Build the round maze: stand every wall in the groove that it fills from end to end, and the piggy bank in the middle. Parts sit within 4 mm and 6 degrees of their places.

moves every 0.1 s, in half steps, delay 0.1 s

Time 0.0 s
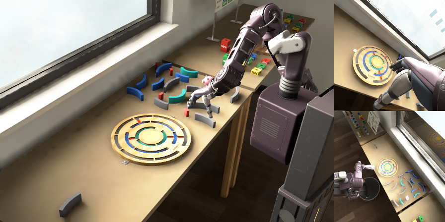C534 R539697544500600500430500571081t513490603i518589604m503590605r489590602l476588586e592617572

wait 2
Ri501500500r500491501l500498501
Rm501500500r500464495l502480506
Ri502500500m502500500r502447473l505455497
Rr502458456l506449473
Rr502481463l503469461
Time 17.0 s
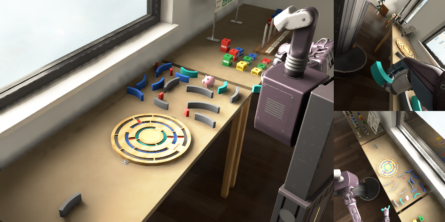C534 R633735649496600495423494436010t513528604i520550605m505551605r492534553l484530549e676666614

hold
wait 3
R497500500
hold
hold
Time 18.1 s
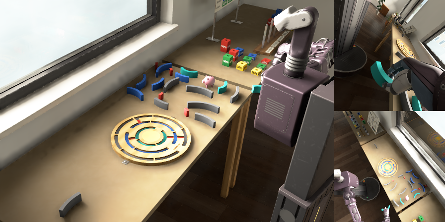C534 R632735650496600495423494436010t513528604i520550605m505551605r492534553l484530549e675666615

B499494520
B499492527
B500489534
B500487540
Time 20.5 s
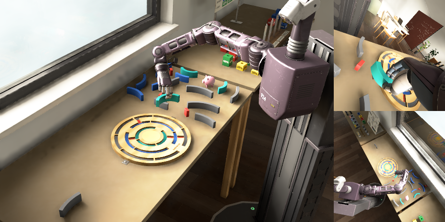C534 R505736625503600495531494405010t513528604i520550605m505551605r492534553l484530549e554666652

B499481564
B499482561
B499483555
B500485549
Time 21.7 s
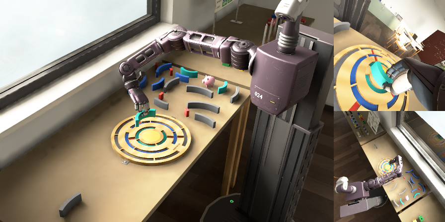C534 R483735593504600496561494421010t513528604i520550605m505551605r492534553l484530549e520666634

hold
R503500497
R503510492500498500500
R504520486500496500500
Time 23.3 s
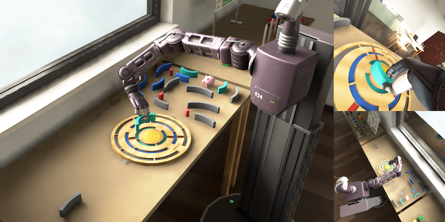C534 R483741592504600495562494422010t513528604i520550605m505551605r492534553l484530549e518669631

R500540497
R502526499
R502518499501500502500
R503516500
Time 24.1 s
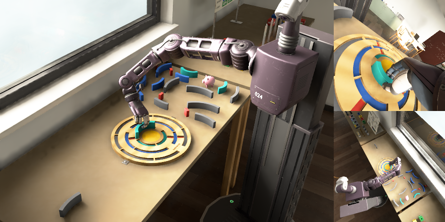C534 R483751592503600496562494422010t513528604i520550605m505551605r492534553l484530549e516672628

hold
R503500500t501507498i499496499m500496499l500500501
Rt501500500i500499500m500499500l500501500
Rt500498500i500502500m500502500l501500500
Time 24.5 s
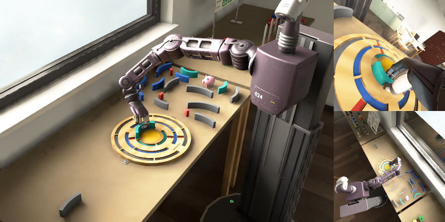C534 R483751592503600496562494422011t513527604i520551606m505551606r492534553l484530549e516672628

R502492499t500496500i500504500m500504500l501500500
R502470499t499490500i500512500m500511500r500500501l500501500
R504448499r500500502l499501501
R514456498500496500500l499501501
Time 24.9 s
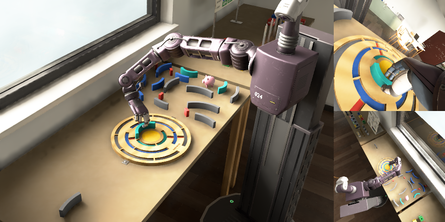C534 R483746592503600496562494422029t512519604i520561606m505560606r492534554l483531549e518670630

R528476499501490502500i500502499l499501501
R547490499503484503500r500500501
R562492499503480503500l500501500
R572496498503478503500l500501500
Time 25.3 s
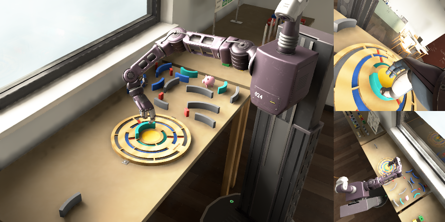C534 R491742592502600497570497428034t512516604i520563605m505562606r492534555l482532550e521667636

R571500499503478503500
R555502499504482502500
R537504500503488500500
R517502498
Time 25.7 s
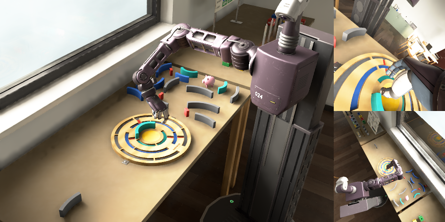C534 R503743592500600500578500438034t512516604i520563605m505563606r492534555l482532550e525665641

R507500499500498500500
hold
R502500499
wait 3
B495499498
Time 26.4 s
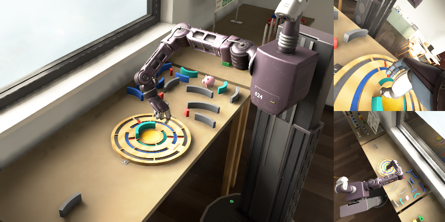C534 R503743592500600500579500439034t512516604i520563605m505563606r492534555l482532550e525665641

B486498495
B475498491
B466497487
B458496484
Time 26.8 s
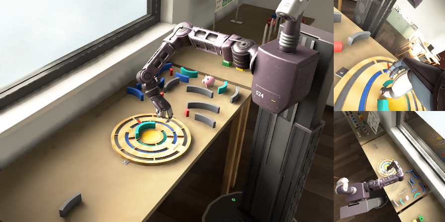C534 R509743599500600500578500437034t512516604i520563605m505563606r492534555l482532550e534665651

B450495481
B443495478
B439494477
B437494476
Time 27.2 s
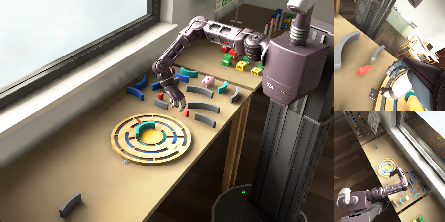C534 R527743624500600500574500432034t512516604i520563605m505563606r492534555l482532550e556665674

B434494475
B435495475
R503498497 B437495476
B439495476
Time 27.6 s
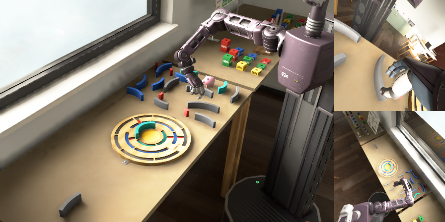C534 R551743652500600499568500427034t512516604i520563605m505563606r492534555l482532550e584665699

B444494478
B450495481
B458496484
B466497487
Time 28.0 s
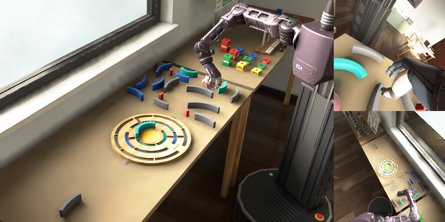C534 R573743674500600499563500423034t512516604i520563605m505563606r492534555l482532550e607665718

B475497490
B485498494
hold
hold
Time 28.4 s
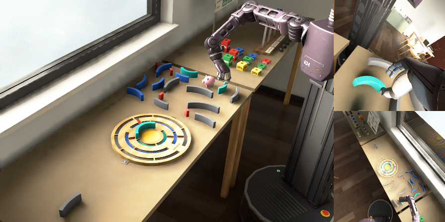C534 R583743682500600499561500421034t512516604i520563605m505563606r492534555l482532550e615665724

hold
hold
hold
R506514502
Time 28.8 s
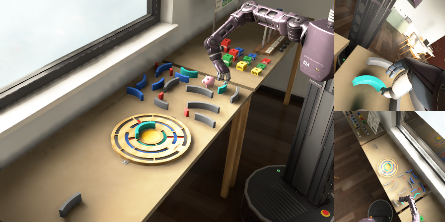C534 R582743681500600500561500421034t512516604i520563605m505563606r492534555l482532550e615665724

R507526500
R504524498
hold
R501502498
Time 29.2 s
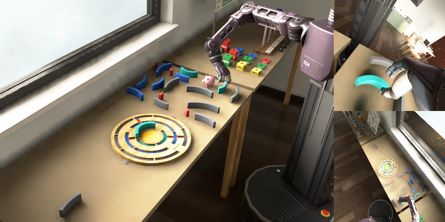C534 R583747682500600500561500421034t512516604i520563605m505563606r492534555l482532550e614666723

hold
hold
R502504497502498501500t500505500i500496500m500494499
R504508498502496501500
R504520498m500495500
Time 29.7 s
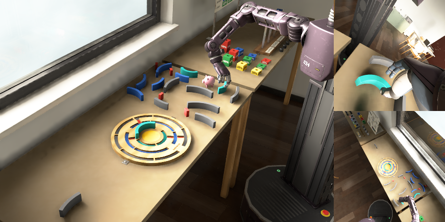C534 R583748682500600500562500422029t512519604i520561605m505559605r492534555l482532550e613666723

R502530497t500504500i500497500m500496500
R501526498i500497500m500496500
R500516500t500504500i500497500m500495500
R501506498t500504500i500497500m500495500
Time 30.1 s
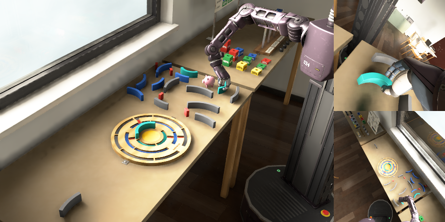C534 R583753682500600500563500422020t512523604i520557605m505554605r492534555l482532550e611668721

R501502498i500497500m500495500
R501500498t500504500i500497500m500495500
Rt501500500i500497501m501500500
R501500498t500499500i500497501m500501500
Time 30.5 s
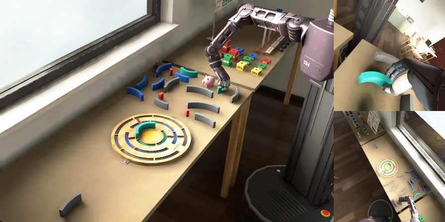C534 R583753682500600500563500422013t512526605i520553605m505549606r492534555l482532550e611668721

Ri500495500
Ri500494500
Rl501498499
hold
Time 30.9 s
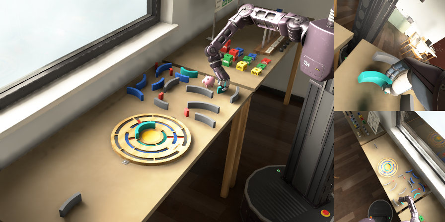C534 R583754682500600500563500422013t513524605i521549606m505550606r492534555l482532550e611668721

Rt500501500
Rl501499500
Rt501502500l501499501
hold
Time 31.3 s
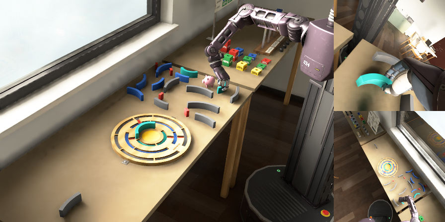C534 R583753682500600500563500422013t512524605i521547606m505550606r492534555l483530549e611668721

Rl501499501
hold
hold
hold
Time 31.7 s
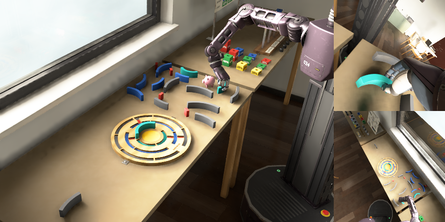C534 R583753682500600500563500422012t512524605i521548606m505550606r492534555l484529551e611668721

R501496498
R501494498499502497500
R501488498
R499478497500500500500
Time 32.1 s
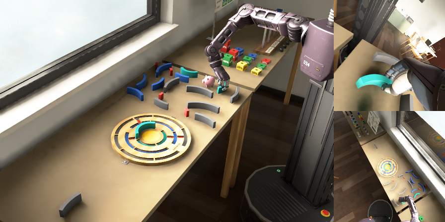C534 R583753682501600500562500422012t512524605i521548606m505550606r492534555l484529551e612668721

R501460498
R501448498
R501462498
R501484498
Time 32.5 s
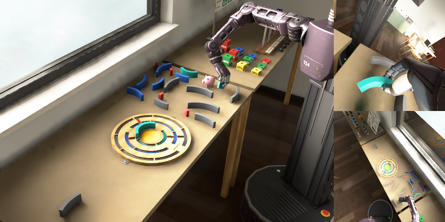C534 R583745682500600500562500422013t513524605i521548606m505551606r492534555l484529551e615665724

hold
hold
hold
R501504496507502493500
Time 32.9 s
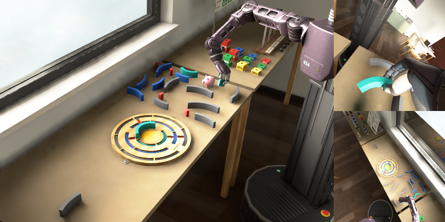C534 R583744682500600500562500422013t513524605i521548606m505551606r492534555l484529551e615665724

R499508494517506485500
R497510493523506482500
R497510493523506482500
R497510493521506483500
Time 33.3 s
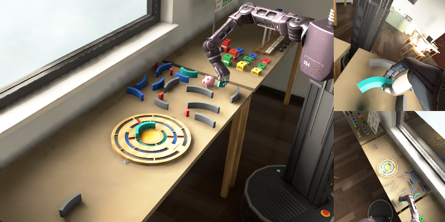C534 R583746681511599511560503420013t513524605i521548606m505551606r492534555l484529551e610668720

R499510494521506483500
R499510494521506483500
R499510494523506482500
R500512493523506482500
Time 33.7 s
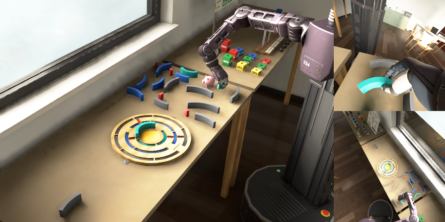C534 R583748681524594525557508418013t513524605i521548606m505551606r492534555l484529551e604671715

R500512493520506485500e468506466
R501516496512504489500e475504473
R498520499e485506483
R503518499e494508491
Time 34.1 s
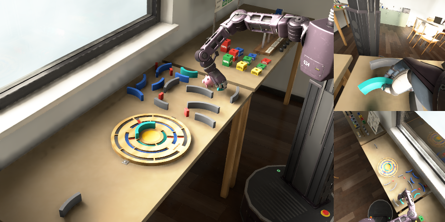C534 R583751680534587535555511417013t513524605i521548606m505551606r492534555l484529551e599673709

R503510499
R501506498
R501504498
hold
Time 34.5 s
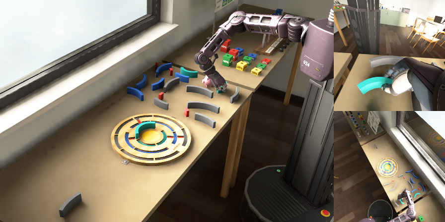C534 R583753681534587535555511417013t513524605i521548606m505551606r492534555l484529551e598674708

hold
hold
R503500499502500501500t500501500i500499500
Rt500499500i500499500
Rt500498500i500502500m500502500
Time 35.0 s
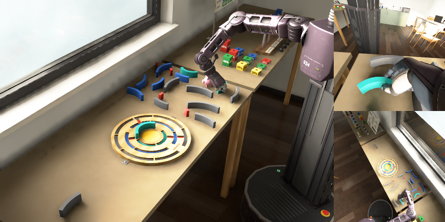C534 R583754681534587535555512417013t513524605i521548606m505551606r492534555l484529551e598673708

R501496498t500496500i500505500m500505500
R501494498t500492500i500514500m500509500l500501500
R503494499498498503500t500496500i499511500l499502499
R502492501492496509500t500499499i499507499l499502500
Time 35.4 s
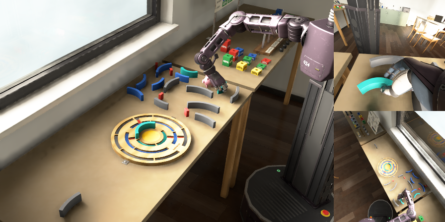C534 R583753681533588535555512418029t512517605i521558606m505558606r492534555l483530550e599673709

R503488502484496513500l499502500
R505486503479496517500
R505486503477494518500l500501500
R505488503480494518500i500499500l500501500
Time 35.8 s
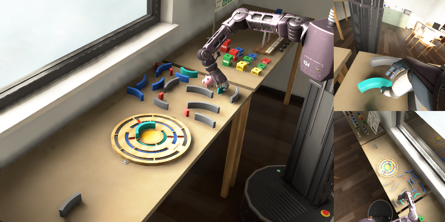C534 R583751681521595524557507418029t513519604i520560605m505560606r492534555l482532550e604670715

R503488502480494518500
R502488504477494518500
R502488504477494518500
R503488502480494518500
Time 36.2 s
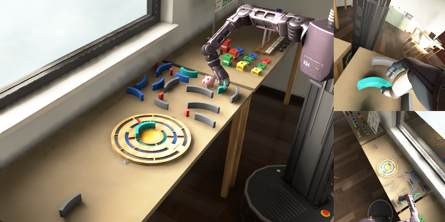C534 R583749682508599509560503420028t513519604i520559605m505560606r492534555l482533550e610667721

R503490502483494515500
R503494502489496509500
R503496499494498505500
hold
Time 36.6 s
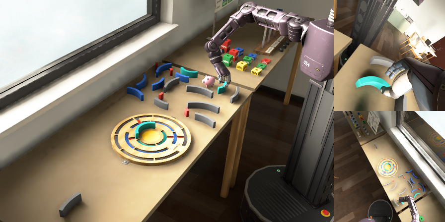C534 R583747682499600500562501422028t513519604i520559605m505560606r492534555l482533550e614666723

hold
hold
R498520499499498497500t500504500i500495500m500494499
R495536497499496497500
R496532495t500504500i500495500m500495500
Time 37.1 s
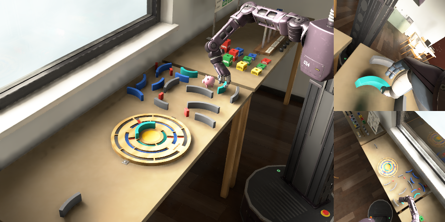C534 R583750682500600500563500422024t513521604i520557605m505557605r492534555l482533550e612667721

R499518497t500503500i500495500m500496500
Rt500503500i500495500m500496500
R501502498t500503500i500495500m500495500
Rt500504500i500494500m500495500
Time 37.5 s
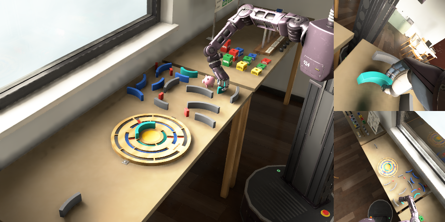C534 R582753682500600500564500423014t513524604i520551606m505551605r492534555l482533550e610668721

Ri500494500m500495500
Rt500501500i500498499m500499500
Rt501507498i499497498m500498498r500500499l500500499
Rt501513496i499495497m500496497r500500498l501500498
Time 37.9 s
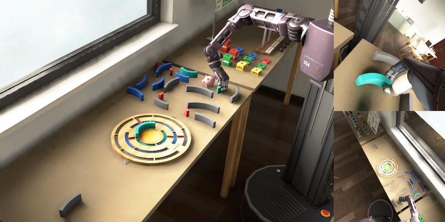C534 R582753682500600500564500423011t513524605i520548606m505548606r492534555l482533550e610668720

Rl502498499
hold
Ri498494498
Rl501499501
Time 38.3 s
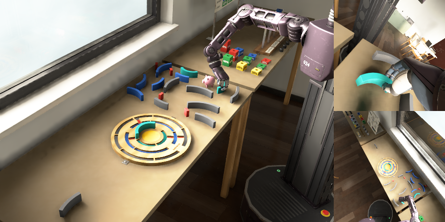C534 R582754682500600500564500423009t513526604i521548605m505548605r492533554l483531549e610668720

hold
hold
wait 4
R501496498500498500500
R502492497
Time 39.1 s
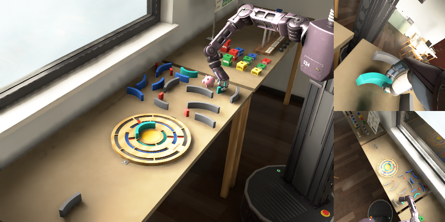C534 R582753682500600500564500423010t513526604i520548605m505548605r492533554l484530550e610668720

R502486497
R501478498
R501462498
R501450498
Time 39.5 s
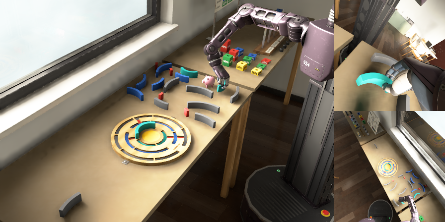C534 R582749681500600500564500424010t513526604i520548605m505548605r492533554l484530550e612667722

R501462498
R501484498
hold
hold
